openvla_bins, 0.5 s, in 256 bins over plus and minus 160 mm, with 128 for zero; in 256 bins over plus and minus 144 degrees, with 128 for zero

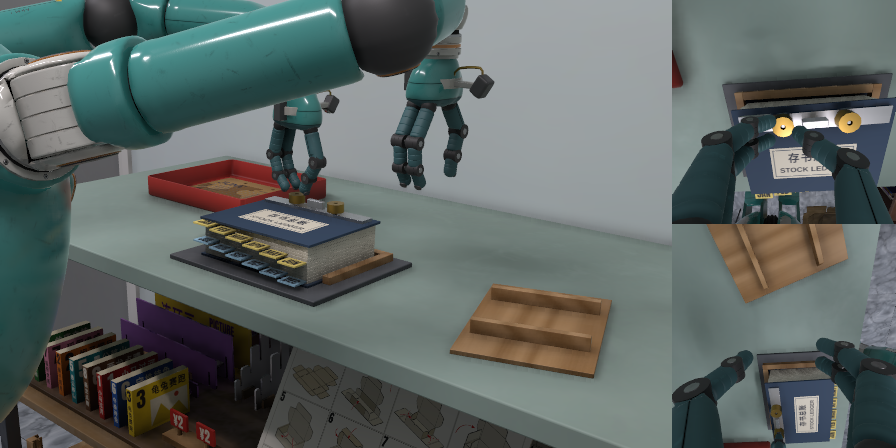R 126 -70 1089, -1 96 27, -66 20 -73, 69, tips 0 -43 146, 12 43 146, -12 43 147. L -60 -65 1297, -2 96 29, 67 22 -70, 17, tips 0 18 145, 12 -17 147, -12 -17 146. Base. Camera 406, 1 -96 -28

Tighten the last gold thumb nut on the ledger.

128 128 128 128 128 128 141 128 128 128 128 128 128 128 128 128 128 128 129 129 76 112 34 128 128 128 128 128 128 128 128 128 128 128 128
